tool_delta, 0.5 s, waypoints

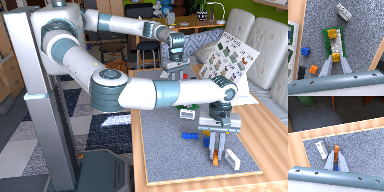R 214 598 659, 0 100 0, -97 0 23, 15. L 131 563 1112, 0 100 1, -88 1 -47, 30. Base. Camera 630, -3 47 88, 100 6 0

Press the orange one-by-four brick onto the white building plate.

R501499501500500500485 L500500511500500500470 B500500500
